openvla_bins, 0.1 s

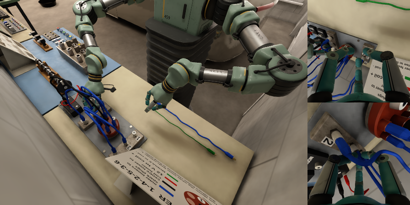R -313 32 741, -20 92 32, -28 26 -92, 11, tips 0 -11 144, 13 8 145, -11 8 146. L -18 20 662, -48 52 71, 88 31 37, 25, tips 0 21 146, 18 -10 147, -17 -10 147. Base. Camera 1535, 2 -60 -80

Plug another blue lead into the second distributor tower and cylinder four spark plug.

128 129 130 128 128 128 27 128 128 128 128 128 128 128 128 128 128 128 128 128 128 128 45 128 128 128 128 128 128 128 128 128 128 128 128
